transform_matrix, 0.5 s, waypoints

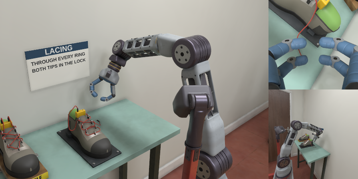R 808 229 150, -6 57 -82, 63 66 41, 20, tips 18 -18 131, 18 18 131, -18 18 131, -18 -18 131. Base. Camera -189 696 697, 76 -51 -41, -55 -84 2
matrix: -0.773 0.631 -0.065 0.808 0.491 0.660 0.569 0.229 0.402 0.408 -0.820 0.150; gripper: 0.020; thumb: 0.018 -0.018 0.131; index: 0.018 0.018 0.131; middle: -0.018 0.018 0.131; ring: -0.018 -0.018 0.131
base: 0.000 0.000 0.000

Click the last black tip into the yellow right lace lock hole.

matrix: -0.995 0.091 -0.033 0.828 0.084 0.983 0.162 0.213 0.048 0.159 -0.986 0.082; thumb: 0.018 -0.017 0.131; index: 0.018 0.017 0.131
